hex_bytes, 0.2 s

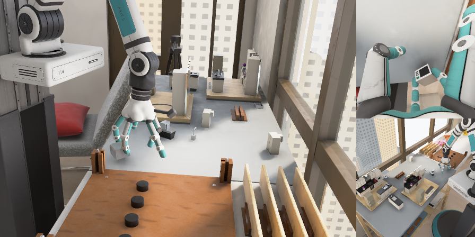R -112 486 988, -9 99 -5, -88 -11 -46, 80, tips 0 -48 147, 113 -37 129, 29 39 146, -29 39 147, -112 -36 130. Base. Camera 518, 1 37 93, 100 -4 0

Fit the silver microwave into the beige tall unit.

7B77DD7A28217FE7389688008008008008008008008008008117EE7F8800800800800800800
